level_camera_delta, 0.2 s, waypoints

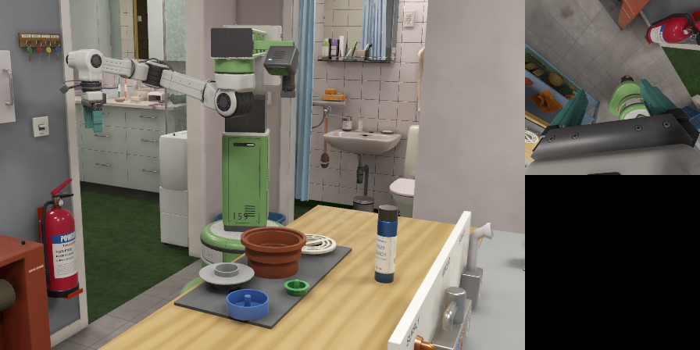R -579 290 1982, 0 100 0, -52 0 85, 94. Base. Camera 591, 0 22 97, 100 -1 0

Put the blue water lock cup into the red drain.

R500500500 B540472529
